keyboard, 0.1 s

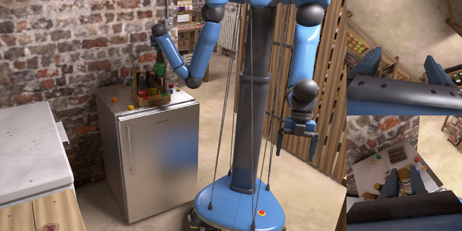R -90 421 1785, -5 59 81, 100 -4 8, 27. L 407 576 862, -8 97 -21, 94 0 -35, 94. Base. Camera 1626, -1 44 90, 100 1 0

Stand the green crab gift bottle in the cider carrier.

R> d2 f17 w5 k1 e1 j1 x26
